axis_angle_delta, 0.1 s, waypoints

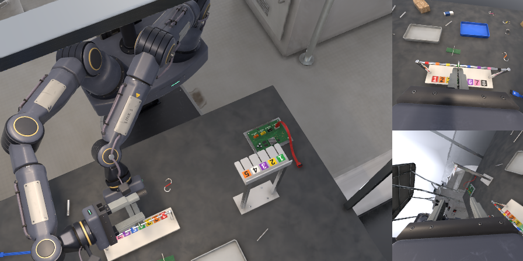R 595 -272 258, 1 99 -16, 44 -15 -88, 60. L 575 -286 88, 71 -7 -70, -10 -99 0, 2. Base. Camera 925 -269 1280, -38 20 -90, 52 85 -3

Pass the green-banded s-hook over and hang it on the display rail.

right position: 0.0 0.0 0.0; rotation: -0.50 -0.87 -0.03 0.2
left position: 0.2 0.0 -0.7; rotation: -0.81 0.52 -0.28 0.6; gripper: 0.0
base: 0.1 -0.1 0.0
